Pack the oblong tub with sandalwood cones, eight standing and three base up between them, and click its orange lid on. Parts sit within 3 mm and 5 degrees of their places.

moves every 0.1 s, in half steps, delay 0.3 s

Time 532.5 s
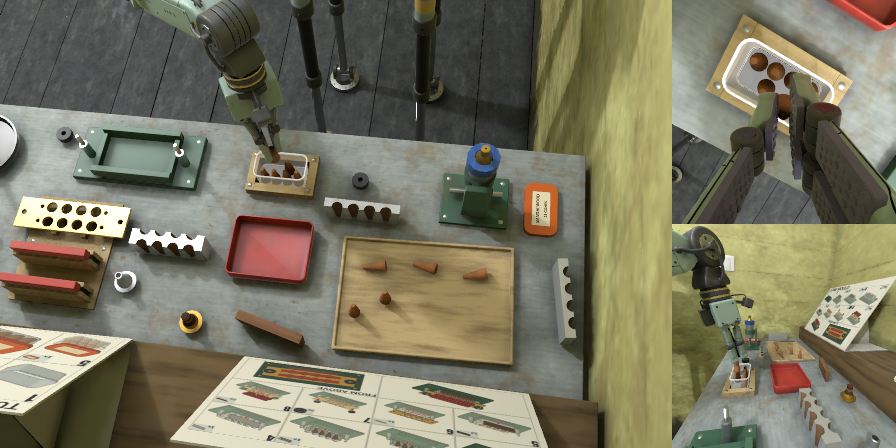C566 R451758402509596475407500464007e393734481

R501528502
R500516500
hold
hold
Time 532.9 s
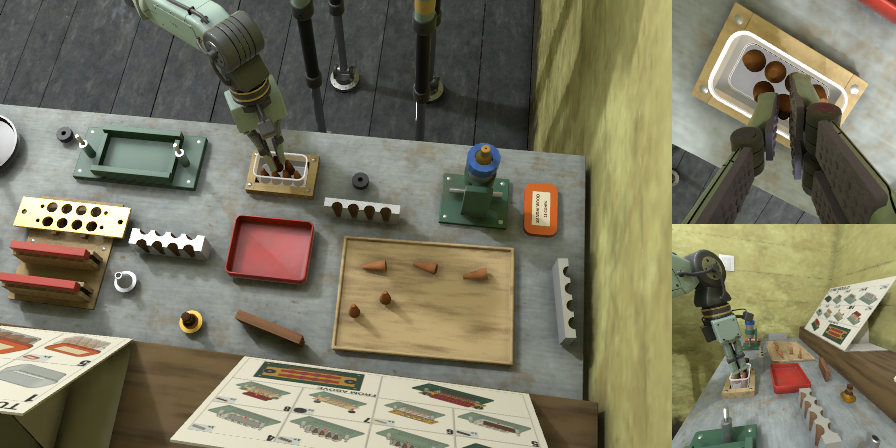C566 R451766402509596475407500464007e393740483

hold
R500500500500498500504
hold
R500492500
R500480500
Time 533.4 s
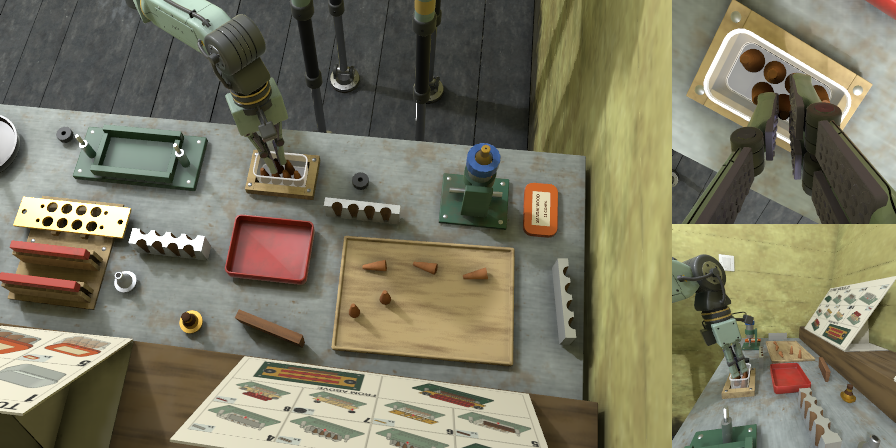C566 R451768402509596475407500464007e393741483

R505466488502502499500
R515456469502504499500e503456460
R527462444500506500500
R536480424501508502500
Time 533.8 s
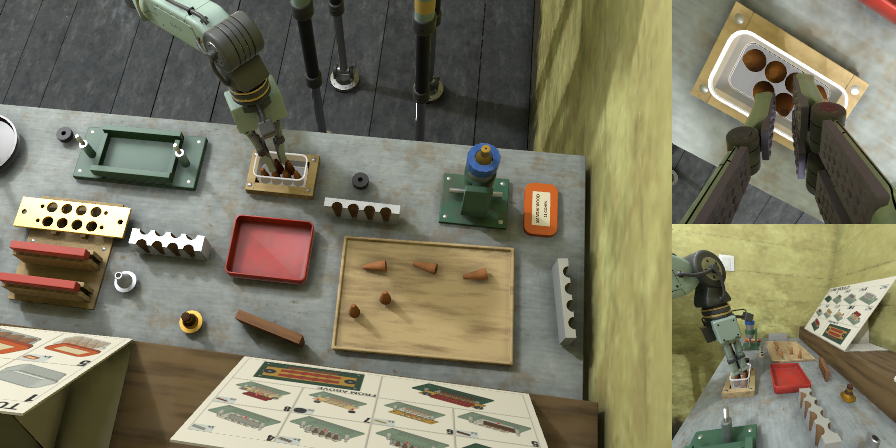C566 R451765401510596475407500464011e393740483

R544494410501508502500
R546498409500510500500e530472404
R544498410500510500500e533470414
R545498407500512500500e539472413
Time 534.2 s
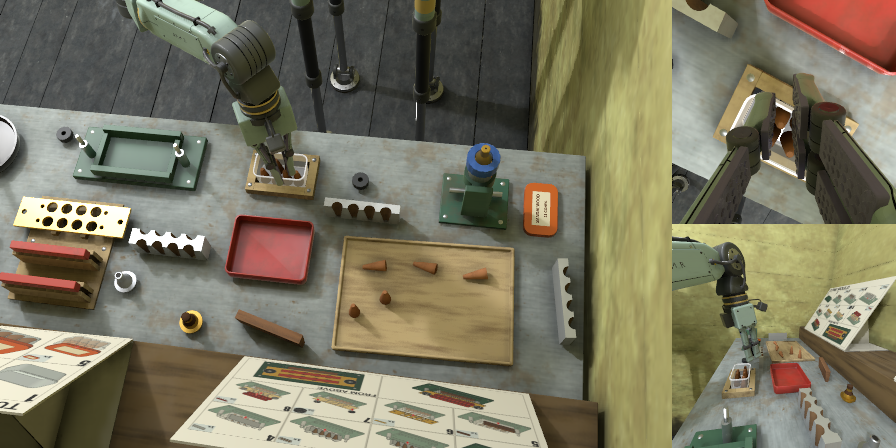C566 R457759389508597476405500468011e395732470

R543498408500512500500e547478411
R543498408500512500500e550482416
R545500407500510500500e555484418
R545500407498510501500e558484423
